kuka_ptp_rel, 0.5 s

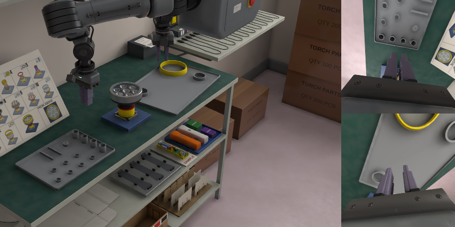R joints 86 41 -125 106 -54 -12 17, 397 -237 143, -1 0 -100, -71 -70 0, 26. L joints 88 68 -119 123 -63 -18 50, 328 335 199, 1 0 -100, 100 -1 1, 12. Torso joints 592. Base. Camera -791 1467 1125, 47 -71 -53, -82 -57 4

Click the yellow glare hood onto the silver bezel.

R: PTP_REL {A1 -3.53, A2 11.77, A3 1.04, A4 -10.34, A5 3.83, A6 4.69, A7 -41.47}
L: PTP_REL {A1 0.05, A2 0.01, A3 0.02, A4 0.05, A5 -0.06, A6 0.03, A7 0.05}
